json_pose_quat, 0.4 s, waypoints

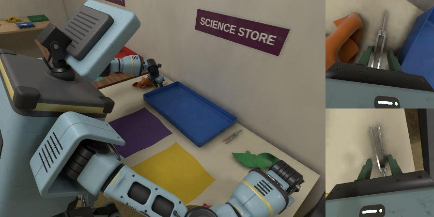R 535 -626 21, 14 -3 -99, -22 -98 0, 44. L 765 269 16, 38 6 -92, 17 -98 0, 44. Base. Camera 20 -606 714, 53 59 -62, 76 -65 2
{"right": {"position": [0.535, -0.626, 0.021], "rotation": [0.006, 0.991, -0.109, 0.072], "gripper": 0.044}, "left": {"position": [0.765, 0.269, 0.016], "rotation": [0.016, -0.977, -0.086, -0.193], "gripper": 0.044}, "base": [0.000, 0.000, 0.000]}

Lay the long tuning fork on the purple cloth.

{"left": {"position": [0.765, 0.269, 0.013]}}
